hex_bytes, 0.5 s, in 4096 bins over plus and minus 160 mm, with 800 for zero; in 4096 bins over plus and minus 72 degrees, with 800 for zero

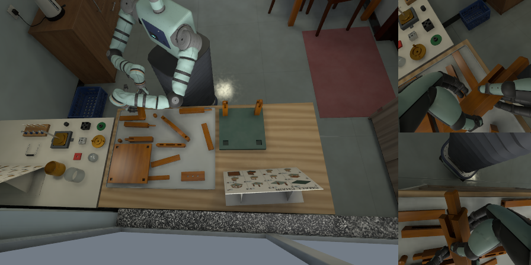R -496 1051 649, -53 56 -64, 55 79 25, 26, tips 13 20 104, 17 58 105, 3 59 105. L -503 1045 606, 56 79 25, 80 -59 8, 47, tips 13 -9 104, 18 -69 105, 3 -69 105. Base. Camera 2007, -11 92 37, 99 12 0

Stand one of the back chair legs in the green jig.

800800800800800800DC58008008008008008008008008007FE806676800800800683800800800800800800800800800800800800
